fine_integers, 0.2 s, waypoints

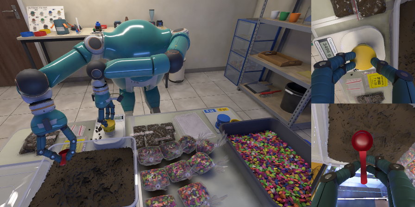R 636 -333 160, 37 13 -92, -28 96 2, 8, tips 0 -13 144, 12 13 146, -12 13 146. L 432 -208 112, 1 -1 -100, 94 -34 1, 30, tips 0 24 145, 12 -23 145, -12 -23 145. Base. Camera 1019 -132 576, -80 19 -56, 24 97 -1
63580,-33328,16050,-3866,27168,1052,831,0,-1268,14418,1151,1280,14649,-1152,1267,14588,43212,-20767,11151,25630,17980,55,2981,0,2417,14466,1151,-2266,14524,-1152,-2282,14532,0,0,0

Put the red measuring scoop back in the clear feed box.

63689,-33359,15986,-3866,27177,1061,0,0,956,13293,1152,-518,13843,-1151,-637,13684,43232,-20784,9635,25673,17961,96,882,0,1217,14166,1151,-1447,14442,-1151,-1463,14450,11,-42,-3
